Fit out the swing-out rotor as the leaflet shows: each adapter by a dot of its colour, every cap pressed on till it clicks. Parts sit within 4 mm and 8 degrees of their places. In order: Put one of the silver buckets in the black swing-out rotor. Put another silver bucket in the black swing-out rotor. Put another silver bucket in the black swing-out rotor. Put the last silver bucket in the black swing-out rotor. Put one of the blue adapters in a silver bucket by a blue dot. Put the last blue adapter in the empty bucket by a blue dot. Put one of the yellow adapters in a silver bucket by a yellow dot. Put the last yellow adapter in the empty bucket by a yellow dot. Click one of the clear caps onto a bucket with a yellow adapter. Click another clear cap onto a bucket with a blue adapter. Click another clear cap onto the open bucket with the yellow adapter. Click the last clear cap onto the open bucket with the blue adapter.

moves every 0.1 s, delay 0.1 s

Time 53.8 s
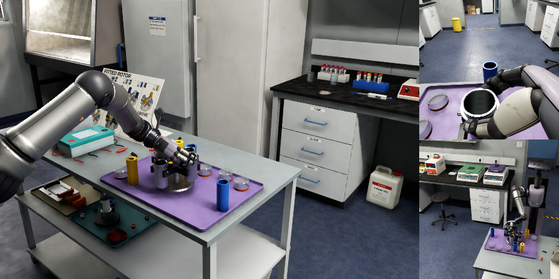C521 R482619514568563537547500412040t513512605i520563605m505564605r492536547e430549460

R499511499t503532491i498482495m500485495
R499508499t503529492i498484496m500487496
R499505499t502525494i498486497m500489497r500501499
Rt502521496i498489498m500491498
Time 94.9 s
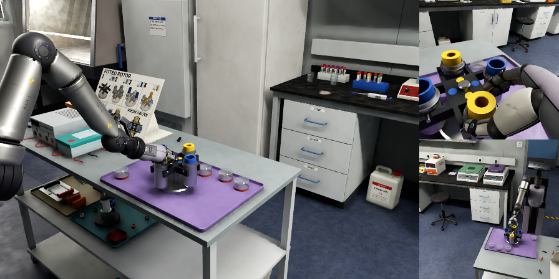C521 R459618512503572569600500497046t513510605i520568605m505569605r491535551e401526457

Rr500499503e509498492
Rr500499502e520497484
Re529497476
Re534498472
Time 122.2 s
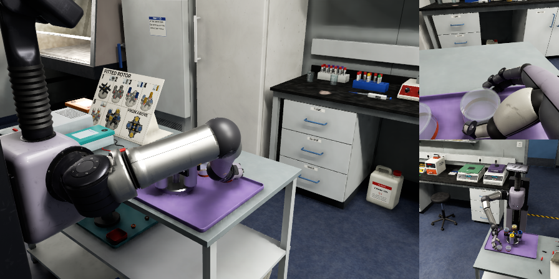C521 R512643536469563571592501540048t513509605i520570605m505570605r492533555e504570438

Rt503539487i498479496m500480494
Rt503535489i498482497m500482495r500500498
Rt503532491m499483496r500500498
Rt502525494i499486498m499486497r500500498
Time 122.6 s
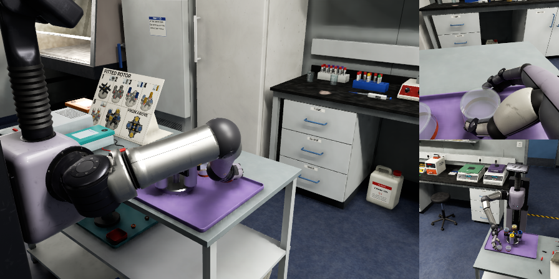C521 R512643536469563571592501539044t513512605i520568605m505568605r492534551e504570438

R499498500t501516497i500490499m500490498r500500498
R498494500t500511498i500493499m500493499r500500498
R498486500t500509499i500495500m500495500r500500498
R496473500500499499500t500507500i500496500m500496500r500501498
R493460501500498499500t500506500i500497500r500501499
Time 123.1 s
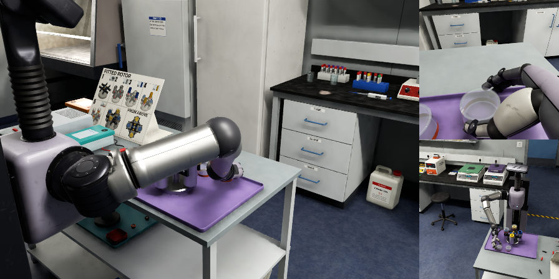C521 R512642536469563571592501539046t513510604i520568605m505568605r492534549e504569438

R487449501499495499500t501511499i499495500m500495499r500502500
R481442501499493500500t501518497i499492499m500492498
R474440501498490499500t502525495i499488498m500488497
R467441501498487499500r499500499
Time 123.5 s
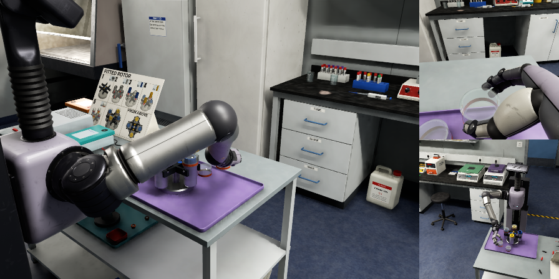C521 R509628537467564569590500543046t513510604i520568606m505568605r492536548e501557436

R460446502498484499500t501522496i499489498m500489497
R454453502497481499500t501519497i499491499m499490498r500501499
R450465502497480498500t501517497i499492499m499492498
R450477502497480498500t501514499i499493500m500493499
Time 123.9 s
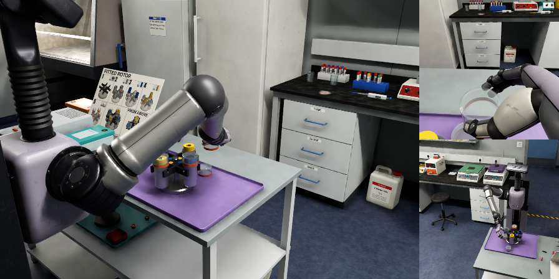C521 R496609537456566561581500559045t513510604i520568605m505568605r491536547e492541433

R456491502498482498500t501512499i499494500m500494499
R465500502498486499500
R478504501499491499500t501514498
Rt501517498i500492499m500492499
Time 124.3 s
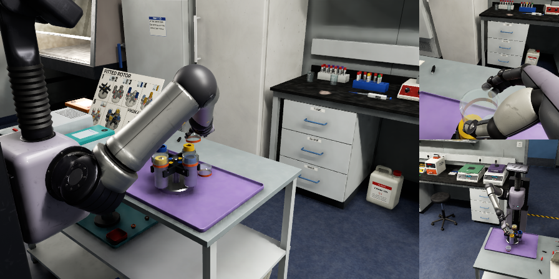C521 R483606537447568550569501573046t513510605i520568606m505568605r492537547e491540434

R495501500t502519497i500491499m500491498
hold
Rt501518497
Rt501516498i499492499m500492498
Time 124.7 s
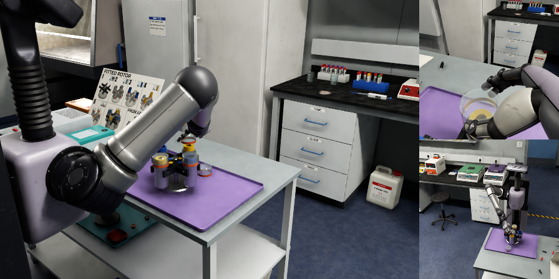C521 R481607537446569548567501574045t513510605i520568606m505568605r492537547e491540434

R499500500t501515498i499493499m500493498
R499505500500500501500t501514498
R500511501500500502500m500493499
R500516501t501516498
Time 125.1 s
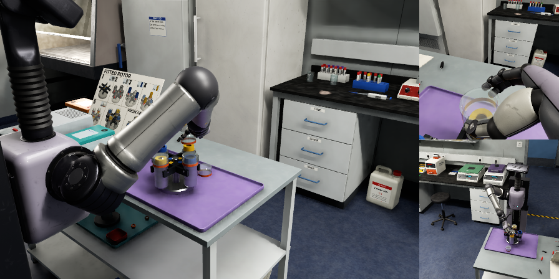C521 R481608537445568548567501574045t513510604i520568605m505568605r492537547e492542434

R500517501500500502500t501518498i499492499m500492499
R499516500
R499513500
R498510500t501516498
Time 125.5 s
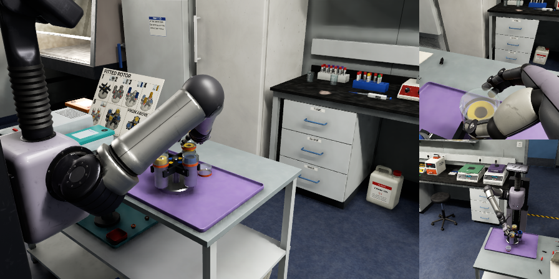C521 R481614537444567548567502574045t513510605i520568605m505568605r492537547e495546435

R499508500
R499508500
R499508500t501515498i500493499
R499507500m500492498
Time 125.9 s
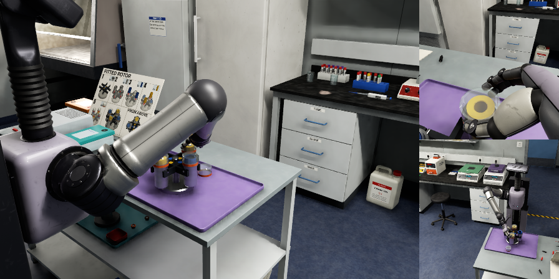C521 R481616537444567548567502574045t513510605i520568605m505568605r492537547e496548435

R498507500
R498506500t499515498
R498504500t499516498i499492500
R498498500t499518497i498491499m499491498
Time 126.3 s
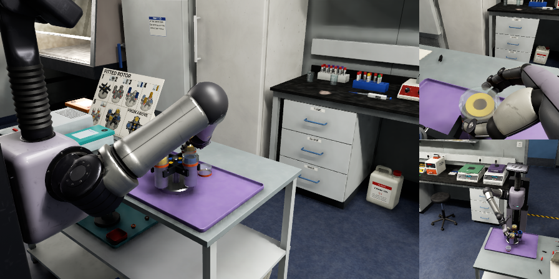C521 R481617537444567549567502574045t514510605i521568605m506568605r492537547e497549435

R498493500
R498492501t499519497
Rt500518497i499491499
hold
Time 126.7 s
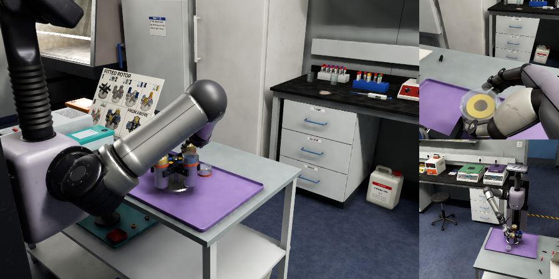C521 R481616537444567548567502574045t512510604i520568605m505568605r492537547e496547435

Rt501517497
hold
hold
R499501500t501517498i500492500m500492499
R499503499t501512499i500494500m500494499
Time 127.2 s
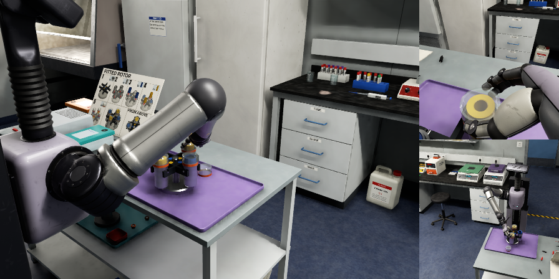C521 R481615537444567548567502574045t512510604i520568605m505568605r492537547e495547435

Rt500504500i500498500m500498500
Rt500499500i500501500m500501500
Rt500498500i500502500m500502500
Rt500497500i500503500m500503500
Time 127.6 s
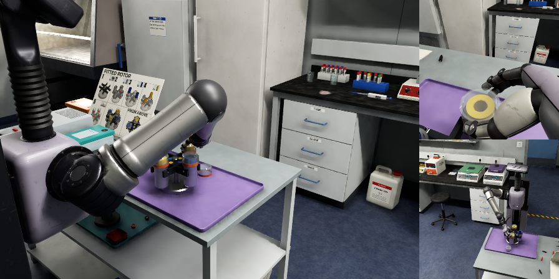C521 R481616537444567548567502574048t512508604i520569606m505569605r492537547e496548435

Rt500496500i500504500m500504500
Rt500495500i500506500m500505500r500498503
Rr500498505
Rr500498506
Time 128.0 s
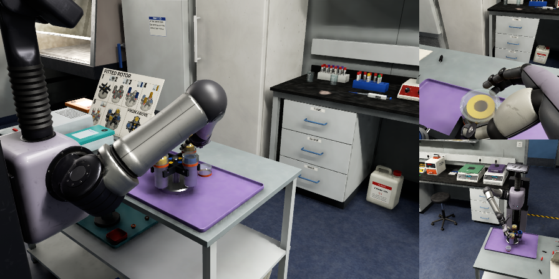C521 R481616537444567548567502574058t512504605i520574606m505574605r492535549e496548435

Rt501500500
R500498500t501498500i500502500m500503500r500499503
R504487501500498500500r500500502
R510476501501495500500
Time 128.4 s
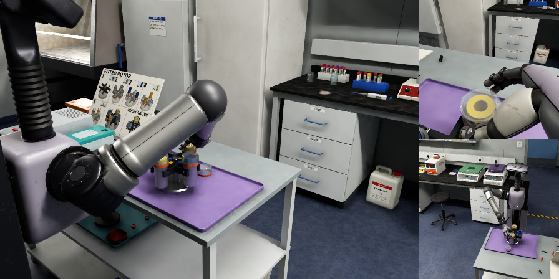C521 R481616537444567548567502575062t513502605i520577606m505576605r492534554e496548435

R523475502502490501500
R537483503502485501500
R549504503502480502500
R555524503503478502500
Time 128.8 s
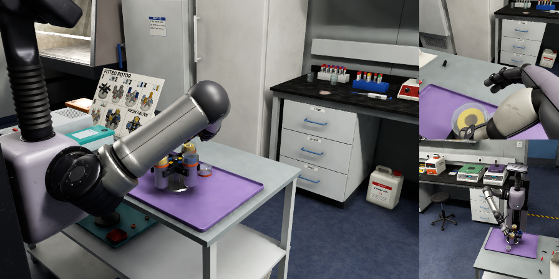C521 R488609538438566543558502582064t513501605i520577606m505578605r492534555e500553432

R550544501503481502500
R539555500502485501500
R524554499502491501500
R512546499
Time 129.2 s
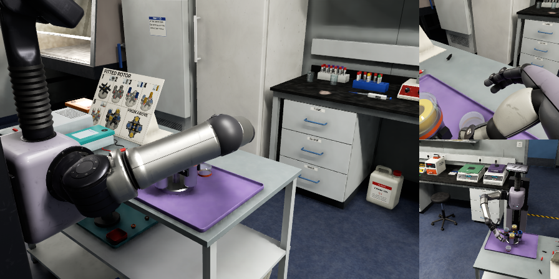C521 R503622538429564530540501592064t513501605i520577606m505578605r492534555e505573437

R505530499501498500500
hold
hold
hold
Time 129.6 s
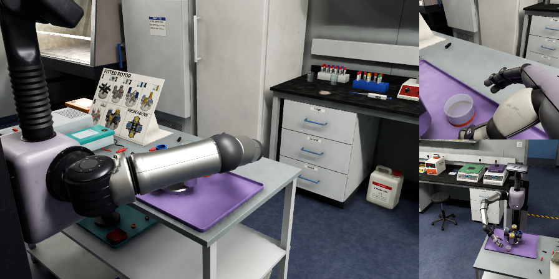C521 R506632538428563529537500593064t513501605i520577606m505578605r492534555e505580438

hold
hold
R489500508
R480501515
R471506522
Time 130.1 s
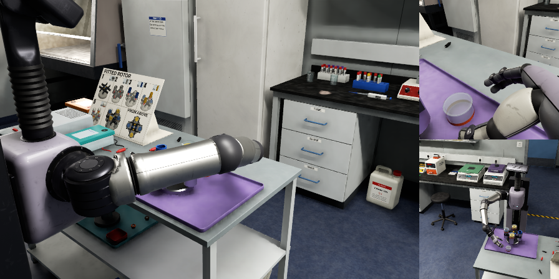C521 R505632539428563529537500593064t513501605i520577606m505578605r492534555e505580439

R469512523
R475520519
R482525513t500504500i500497500m500496500
R490525507t500511500i500490500m500489500
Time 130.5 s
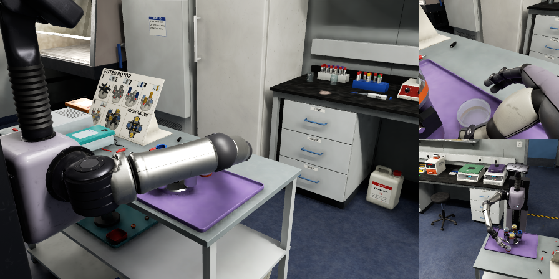C521 R497635545428563529537500593064t513501605i520577606m505578605r492534555e502581444

R494520504t500507500i500495500m500493500
R497512501t500510500i499497500m500496500r500500499
R498506500t500499500i500498500m500497500r500500501
Ri500496500m501500500
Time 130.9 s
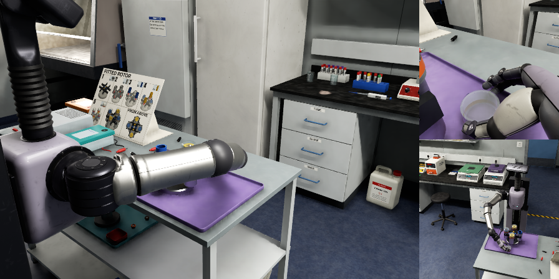C521 R494643547428563529537500593048t513510605i520571606m505570605r492534555e501587447

Ri500501500r500500501
Rt500517498i499496500m500493499r500500498
Rt502532493i499487498m499485496
Rt503540486i498480496m499480493r500500497
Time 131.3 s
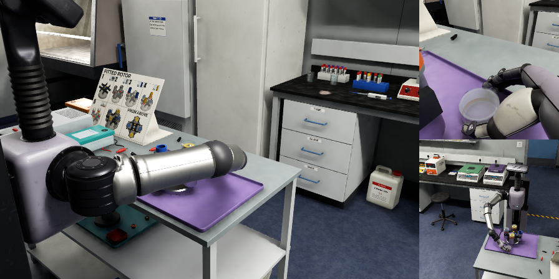C521 R494643547428563529537500593047t513510605i520570606m506569605r492534555e501587447

Rt503535489i499482497m499481494
Rt502530492i499484497m500483496r500500498
R499494500t501522495i499489498m500487497r500500498
R499487500t500516497i499492499m500490499r500500498
